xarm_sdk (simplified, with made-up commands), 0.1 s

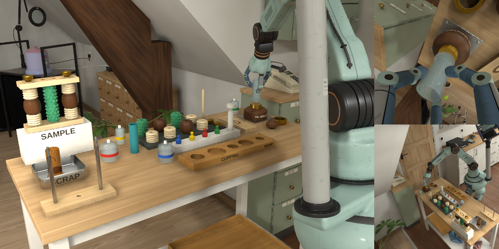R 560 -277 139, 35 -24 -91, 9 97 -22, 34, tips 0 -26 146, 21 12 146, -22 12 145. Base. Camera -491 788 482, 78 -53 -33, -56 -83 -1
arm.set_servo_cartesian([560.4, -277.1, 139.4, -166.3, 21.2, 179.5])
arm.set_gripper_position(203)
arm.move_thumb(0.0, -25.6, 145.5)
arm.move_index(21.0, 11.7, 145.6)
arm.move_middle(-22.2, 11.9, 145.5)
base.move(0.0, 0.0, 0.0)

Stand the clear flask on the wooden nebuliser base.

arm.set_servo_cartesian([560.2, -276.2, 131.5, -166.0, 21.8, 179.6])
arm.set_gripper_position(113)
arm.move_thumb(0.0, -17.1, 142.4)
arm.move_index(9.3, 4.7, 140.0)
arm.move_middle(-11.9, 4.7, 140.6)
